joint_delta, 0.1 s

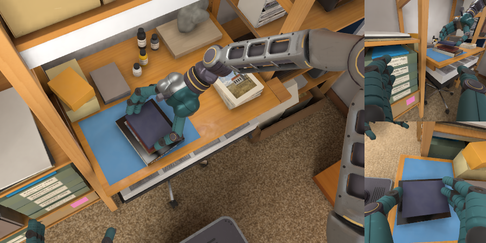R joints 16 38 15 106 23 36 -28, 685 -23 107, 9 66 -74, 99 2 14, 122, tips 0 -86 232, 37 65 235, 0 64 234, -37 87 234. L joints 75 46 7 129 76 71 -99, 487 354 54, 82 -57 -7, -57 -82 3, 202, tips 0 120 232, 37 -117 234, 0 -117 234, -37 -117 234. Torso joints 21. Camera 243 171 1173, 33 -26 -91, -51 -86 6

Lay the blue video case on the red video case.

R502510500497497499494485t500514501i500500500m500500500r500481501
